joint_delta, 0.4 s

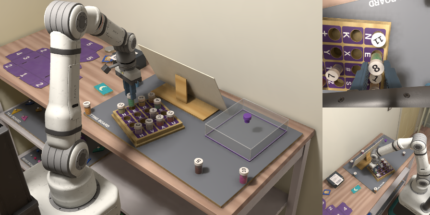R joints -21 14 117 0 49 30, 469 155 106, -1 0 -100, 16 99 -1, 28. Torso joints 434. Base. Camera -397 -885 996, 57 58 -58, 68 -73 -5

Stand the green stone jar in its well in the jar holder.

R500505505501489500496 B500500500
